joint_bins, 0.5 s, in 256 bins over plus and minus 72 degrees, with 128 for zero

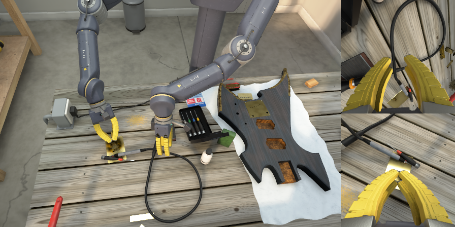R joints 67 37 -94 59 -82 34 -44, 791 -269 38, 47 44 -77, 69 -73 0, 0. L joints 67 -7 -77 39 68 -90 -8, 782 -32 69, 34 17 -92, 93 7 36, 31. Camera 1156 57 903, -55 -12 -83, -27 96 4

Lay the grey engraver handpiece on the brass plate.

127 127 128 127 128 128 128 0 127 128 128 126 126 131 127 69
